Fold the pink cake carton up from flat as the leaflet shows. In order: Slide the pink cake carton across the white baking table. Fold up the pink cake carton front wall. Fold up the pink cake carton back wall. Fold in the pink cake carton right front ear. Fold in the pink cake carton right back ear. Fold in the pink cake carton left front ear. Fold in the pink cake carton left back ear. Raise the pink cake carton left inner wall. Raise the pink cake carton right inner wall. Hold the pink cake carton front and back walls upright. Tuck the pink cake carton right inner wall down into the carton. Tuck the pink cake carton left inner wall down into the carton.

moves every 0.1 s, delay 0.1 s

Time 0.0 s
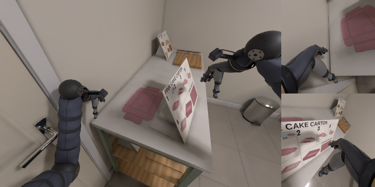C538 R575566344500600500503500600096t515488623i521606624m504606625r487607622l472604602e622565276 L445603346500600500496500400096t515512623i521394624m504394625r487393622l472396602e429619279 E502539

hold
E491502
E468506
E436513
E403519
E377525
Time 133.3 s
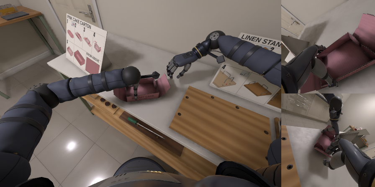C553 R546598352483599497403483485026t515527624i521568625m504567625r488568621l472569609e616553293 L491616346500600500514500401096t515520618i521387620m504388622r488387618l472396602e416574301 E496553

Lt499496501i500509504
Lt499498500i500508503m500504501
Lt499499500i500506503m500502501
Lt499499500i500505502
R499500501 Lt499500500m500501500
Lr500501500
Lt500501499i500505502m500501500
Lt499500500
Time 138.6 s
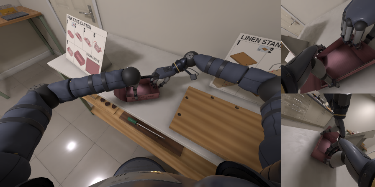C553 R522615349474597496405474484011t515531624i520557624m504558624r488561621l472564609e608562300 L491617346500600500514500401096t519523616i521384618m505385620r488386618l472396602e416575301 E496553

R496510499503500481500i500502500m500502500 Lt495512491i500490492m500491493
R496507500503499483500t500502500 Lt496507494i500494496r500493494
R499504500502500489500t500503500i501501501m500502501 Lt499499500i500499499r500495496
Ri501501501 Li500501501r500497498
Lt501499502
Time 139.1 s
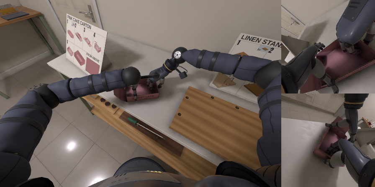C553 R522619348504600501401505484015t515531625i521560625m504560625r487562622l472564609e601553306 L491617346500600500514500401096t514534609i522373610m505375613r488375609l470378588e416575301 E496553

Rt500503499
Rt501509498i499496499m500499500r500495500l501496500
R501501500t502520493i499489496m500495498r500493500l501494500 Li500501500
R502501500t504531486i499483493m500491496
R503501500t504535483i499481492m500490495r501493497l500497500
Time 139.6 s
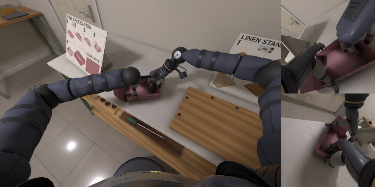C553 R522619349505600501401505484012t515533624i521560625m504561625r487559622l473560609e601553306 L491617346500600500514500401096t515533611i521374611m505374612r488374608l470378587e416575301 E496553

R503501501t504533484m500491496r501492497
R502501501t503530485m500493497
R502500501t503525488i499484493m500494498
Li499500501
R502500500
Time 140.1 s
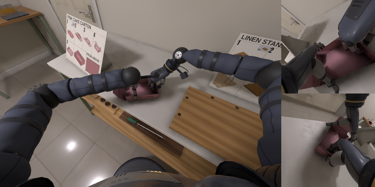C553 R523619349505600501401505483001t516541622i521557624m504557623r487556622l473557609e602553305 L491617346500600500514500401096t515532611i522375610m505374612r488374608l470378587e416575301 E496553

hold
Rr501494497
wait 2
R499504502500503501500t502524488
R499507503500506501500 Li500501500
R500511502 Lm499500500
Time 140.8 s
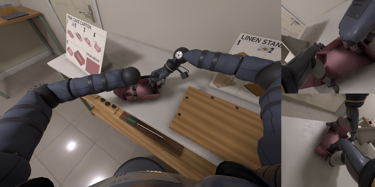C553 R523620349504600501401504486001t515541622i520556624m504556623r487555621l473557609e603554305 L491617346500600500514500401096t516532611i521374611m505374612r488373608l470378587e416575301 E496553

R500514502500502500500
R500516502t504527486i500486494m501496498r501496499
R500518502 Li500501501
R500518502 Li500502501
hold
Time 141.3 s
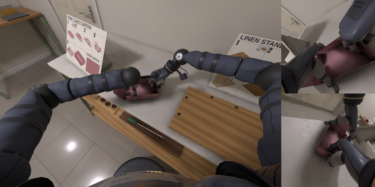C552 R523620350503600502401503489000t516540622i521555624m505556623r488556621l473557609e602555306 L491617347500600500514500401096t516533611i521374611m504374612r488373608l470378587e416575302 E496553

hold
R501510502498500501500t501514494i499493497m500498499r500498499 Lt500503496i500497497m500496496r500497497l499497497
R501504502498500502500t500501500i500500501m500500501r500500501e502502498 L499501503i500496496m500496495
R500501502499501502500t500499500i500501500m500501500r500501500l500502500e502497499 L499500502m500497497
R500499501t500498500i500502500m500503500r500503500l500503500e502496499 L500498501i500499499
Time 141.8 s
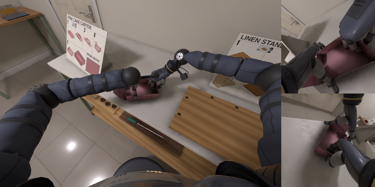C552 R523620350501600500401501488002t516539622i521556624m505557623r487556622l473557609e603555305 L491617346500600500514500401096t516535608i521372608m504371609r488371606l470377586e416575302 E496553

R500497500t500497500i500503500m500504500r500504500l500505500e500500500 L500491500m500500501
R499494499t500490501i500509501m500509501r500512500l501509500e500498500 L500482500
R499488499t499485502i500514501m500512502r500509499l500514500 L500477500
R499481499500500501500t499487501m500510501r500509500l500513500 L500474500l500499499
R500477500500500504500m500506501r500507500 L500474500
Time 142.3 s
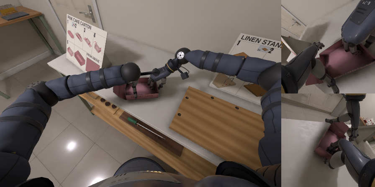C553 R523618349500600500401500489022t516529624i521566625m505566624r487567621l473568609e604553304 L491610346500600500514500401096t516536607i521371607m504370609r488370605l469377585e416572302 E496553

R503479500499500508500t500496500l500503500 L500478499500502500500
R510488501498500512500i500501500m499502500 L495484499500508500500
R516498502498500514500 L490491499500515500500e479490494
R517504502498500513500m500501500 L486494500500518500500
R513506501499500510500 L486493499500519500500
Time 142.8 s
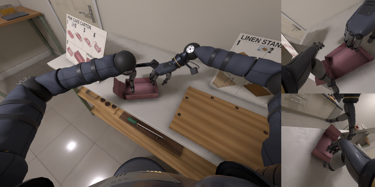C553 R526609350484599498402484489037t515521624i521573625m504573625r487574622l473576609e609555299 L489600346500600500503500400096t516536607i521371607m504370609r488370605l469376584e411566302 E496553

R507508501 L487493499500519500500
R502510500500500502500e500502500 L487494499500518500500
R500512500e498501502 L486494499500518499500
R500515500e498505501 L487494499500517499500
R501515500 L492497500500511500500
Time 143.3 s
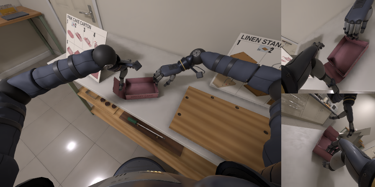C553 R529612351473596498404473489038t515520624i521573625m504574624r487574622l473576609e612559297 L482596346500600501468501405096t516536607i521371607m504370609r488370605l469376584e399564296 E496553

Rm499500502 L498500502499504500500
Rm499500503
R501513500m499499504
hold
Rm499499504
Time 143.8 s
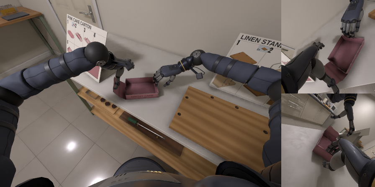C552 R529613351472596498405472489038t515520624i521573625m504574623r487574622l473576609e612560297 L480595346500600500459500409096t516536607i521371607m504370609r488370605l469376584e395563294 E496553

L500502503
Rm499500504 L500503504
hold
hold
hold
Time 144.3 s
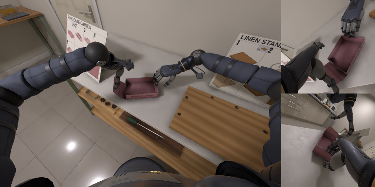C552 R529612351471596499405471489038t515520624i521573625m504573625r487574622l473576609e612560297 L480596346500600500459500409096t516536607i521371607m504370609r488370605l469376584e396563295 E496553

R499506500498500494500m500501504 L494499502500508500500t499496505i500505505m500507506r500506506l502506507
R497498500499500492500 L488498502500516500500t499489509i500511509m500512509r500512510l502511511
R488497499500500488500 L484498501501518499500t500489509i500511509m500513510r500512509l502511511
R480500498501500484500m500502501 L484498499501518498500t500490506i500512508m500512508r500514509l501511509
R478504498502500483500m500500498 L484498498501519498500i500511507m500512507r500513507l500511508
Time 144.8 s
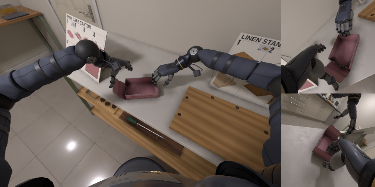C553 R526611350483599498402483489038t515520624i521573625m504574629r487574622l473576609e610557298 L475595345501600501440501420096t515525616i521382617m504383619r488382615l472387596e390563289 E496553

R481512498502500485500m500500497 L484500498501519497500t500496502i500511507m500512505r500512505l500510506
R487519498501500489500 L485502498502518497500t500496502i500510505m500512503r500512502l500510506
R492522499501500492500m500500499e487498509 L484503498502518497500t500494503i500512503m500511501r500511501
R496521500500500495500e490500507 L484503498502518497500t500492504i500510501m500513500r500513500e490502488
R498517500500500497500 L484504498502518497500t500492504i500511500m500512500r500512500l501506503
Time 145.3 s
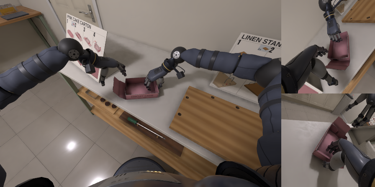C553 R519619349505600501401505489038t515520624i521573625m504574626r487574622l473576609e601552306 L467595344507600503417507445096t515516621i521401625m504402625r488403622l472402605e383564282 E496553

R499513499 L484505497502519496500t500490503i500512500m500512500r500512500l501510504
R501515499 L484506497501519496500t500490502i500513500m500512500r500512500l501510503
Ri500503501m500503501 L484506500501518497500t500492501i500513500m500512500r500512500l500510501
R503515500i500505502m500504501 L484506501502518497500t500488500i500512500m500512500r500512500l500511500
Rm500505501 L488505501502515497500t500489500i500512500m500512500r500512500l500510500
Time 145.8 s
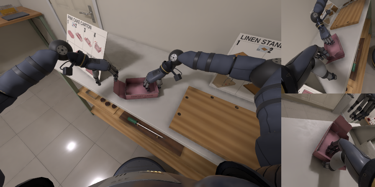C552 R518622350505600501401505489035t515519624i521569624m504570624r487574622l473576609e599553308 L458597343514599503404514477066t515502625i521420625m504422625r488423622l473416609e381567279 E496553

Ri500507503m500506502 L492503501501510498500t500490500i500512500m500512500r500512500l500511500
Rt500502501m500506502 L496502501500505499500t500489500i500512500m500511500r500507500l500511500
R504515500500500497500i500509502 Lt500489500i500505500m500505500r500505500l500511500
Ri500510502m500505502 Lt500488500i500505500m500504500r500503500l500505500
Rt501503500i500510502m500505502 Lt500487500l500504500
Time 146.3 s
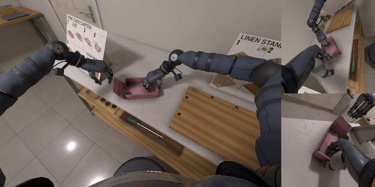C552 R518621350505600501401505490037t515519625i521569625m504573625r487574622l473576609e599553308 L455598343518598503402518490033t515484625i521436625m504437625r488436622l473434609e381569278 E496553

Ri500511502 Lt500486500m500501500
Rt501502499 Lt500494499i500503499m500501499
Ri499512502 L500503503t501487496i500508498m500504498
L497516505499500497500t500498499i500501500m500501500
Ri499513502m499504502 L495532508499501494500t501491498i500502499m500501500
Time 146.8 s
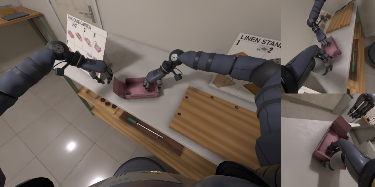C552 R518621350505600501401505489036t515520624i521570625m504574625r487574622l473576609e599553308 L455599343518598503402518490009t515466623i521443624m504441624r488438622l472436609e381569278 E496553

Ri499513501 L496541507500501492500t501486496i500505498m500502499
Ri500514501 L501540505500501491500t501485496m500503499e503520492
R502516500 L511528504500500492500t499508503i500495502m500497501
Rt500501500i500515502 L523512505501500494500t499512504
L528501505501500493500
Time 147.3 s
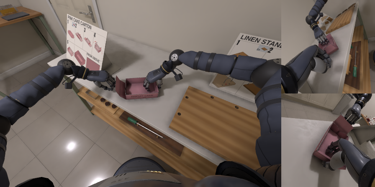C552 R519621350505600501401505489036t515521624i521571625m504574625r487574622l473576609e599553308 L458615345532595502406532491004t515461623i521442624m504441624r488438622l472436609e383579276 E496553

Ri500516502 L526495505501500491500
Ri500516501 L522492504500500491500i500499500
Rt500499500i500516501 L519490504500500493500
Ri500517501m500502501 L517491504
L515493504
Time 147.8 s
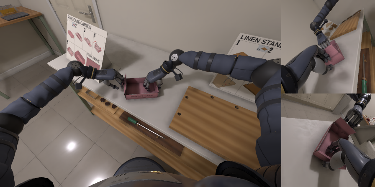C552 R519621350505600501401505489037t515520624i521571625m504574625r487574622l473576609e599553308 L472611346544590504411545492014t515468624i521439625m504439625r488438622l472436609e388584279 E496553

Ri500518501 L515498504
L514503504500500501500
Ri500518501 L509507503e503498504
Ri500519501 L503510503499500501500i500495501e501499501
Rm500501502 L498511503m500498501
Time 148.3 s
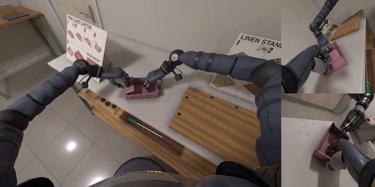C552 R519622350505600501401505489038t515520624i521571625m504575625r487574622l473576609e599553308 L477611347544590504410544492013t515468624i521441625m504439625r488438622l472436609e391584282 E496553

Ri500520501 L495512502i501496501
L495512502i500500501
L496513502i500501500m501501501
Ri501520501 L498512502m501502500
Rm500500501 L499512502i500502499
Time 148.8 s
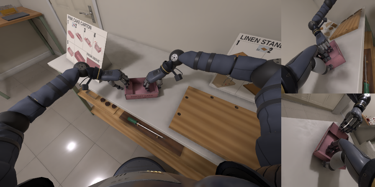C552 R519622350505600502401505489038t515520624i521573625m504574626r487574622l473576609e599553308 L476614347544590504411544492016t515468624i521437626m504436626r488438622l472436609e391585281 E496553

L498512502i500503500m500503500
hold
L497509503i500504499m499504499
Rm500499501 L496509503i500505499r499502500
Ri501517500 Lm500505498
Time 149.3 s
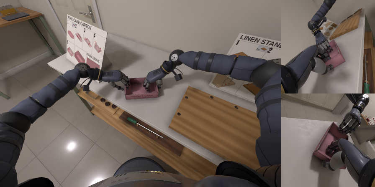C552 R518621350504600502401504490039t515520624i521574626m504575626r487574622l473576609e599554308 L476615347544590504411544492016t515468624i521437626m504437626r488437622l472436609e391586281 E496553

Li500505499
Rm500498500 L498506503499499504500r500503499
L503503503499499508500i499506498m500505498r501503499
Ri500514501 L507502504498500513500m500505499
L508503504497500517500m500504499
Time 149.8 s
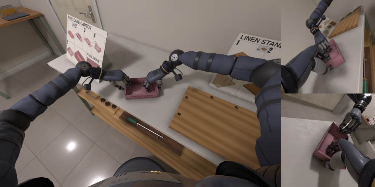C552 R519622350504600502401504490039t515520624i521576625m504574625r487574622l473576609e599554308 L478615347535594503407535491012t515468624i521441625m504440625r487439621l472436609e392582284 E496553

Ri500514501 L507507503497500519500r500499500
Ri500513501m499498500 L505511503498500519500i500501500m500501500
L503513503498500519500i501500500m500500501e512481518
L502511503498500519500i501499500m500499501
Ri500512502 L501507503499500514500t500498500m500499500
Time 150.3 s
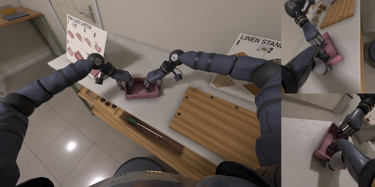C552 R519622350504600501401504489039t515520624i521575625m503572625r487574622l473576609e599554308 L480619347500600499400500491013t515469624i521441625m504441625r487439621l472436609e399572294 E496553

Li500499501m500499500
Ri500511502 L499503502500500502500i500499501m500499500
Ri500511501m501501500 Lm500499500
Ri500511501
Ri500511501 L499503502t501486496i499507498m500503499r500506500l500506500
Rm500501500 L497503502t503474490i499514495m500507497
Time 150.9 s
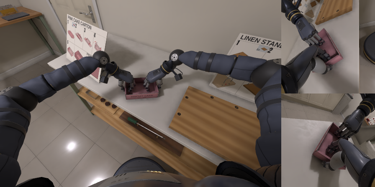C552 R518621350504600501401504490039t515520624i521575626m504573625r487574622l473576609e599554308 L480619347494600500401494490014t515468625i521439626m504439625r487439621l472436609e400571296 E496553

Ri500510501 L496503502499500499500t505466484i499519492m501510496
L496503502i499519492r501506498
Ri501509500 L496503502t504469485m501510496r501507497l500501500
L498502502
L498501502i499515494l500501500
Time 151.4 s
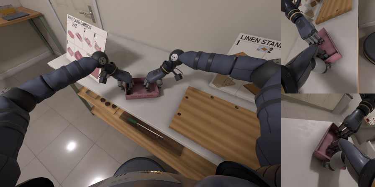C552 R519621350504600501401504490039t515520624i521574626m504573625r487574622l473576609e599554308 L478620347494600499401494490001t515460622i521444624m505443623r488443621l472443609e399571295 E496553

Ri500509501
Rt500502500i500506501 L498502502
Rt500506499i500499500m500499500
Rt500510499i499496500m500497500r500496500l500495500 Lt503475487i499516493m500507497l501502499
Rt501512498i499495500
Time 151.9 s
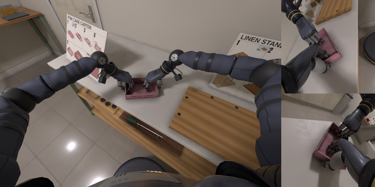C552 R518622350504600501401504490039t515520624i521575625m504573625r487574622l473576609e599554308 L478619347495600499401495491001t515459622i521444624m505443624r488443621l472443610e399571295 E496553

Rm500498500
Rt501509498i500496500 L498504502
Rt501508499i500497501r500499500 L499507502500499499500
Rt500506499i500498500 L499511502
Rt500505499m500501500 L499515502
